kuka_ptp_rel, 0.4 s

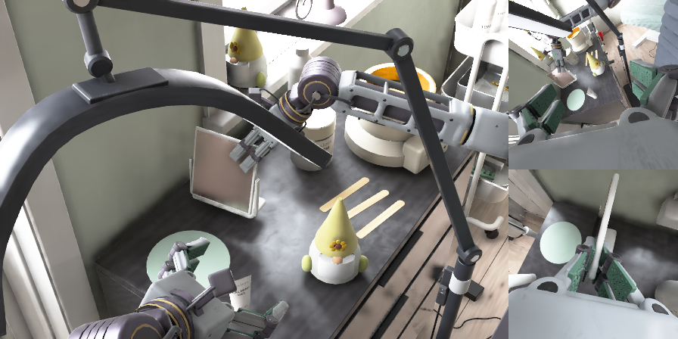R joints 47 33 -38 77 -125 65 19, 779 -221 173, 51 32 -80, 15 -95 -29, 8. L joints 26 27 5 119 -86 103 -50, 488 173 401, 8 -85 -51, -98 4 -22, 112. Torso joints 393. Camera 161 559 1064, 44 -58 -68, -80 -59 -2

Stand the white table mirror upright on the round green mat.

R: PTP_REL {A1 2.79, A2 -1.95, A3 -0.40, A4 -1.99, A5 6.34, A6 2.29, A7 -10.83}
R: GRIP(0.2)
L: PTP_REL {A1 -1.25, A2 1.18, A3 -8.91, A4 -0.93, A5 -11.08, A6 -10.77, A7 5.53}
L: GRIP(58.0)
